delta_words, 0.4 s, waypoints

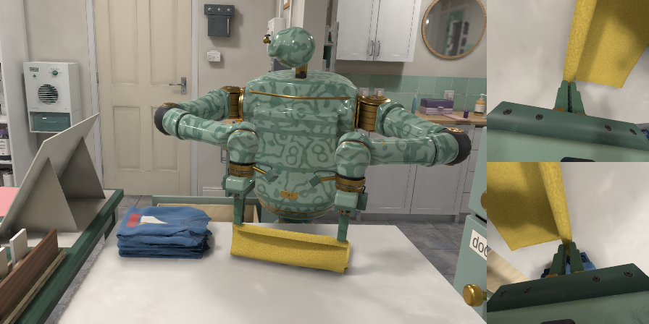R 4 432 1015, -2 100 -3, -29 -3 -96, 9. L 254 432 934, -3 100 1, 32 0 95, 3. Base. Camera 1346, 1 26 96, 100 -3 0

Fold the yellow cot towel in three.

R right 6 up 6 away 16 tipnear 2 tipleft 1 close 2 L right 5 up 7 away 17 tipnear 2 tipleft 1 close 3 B500500500
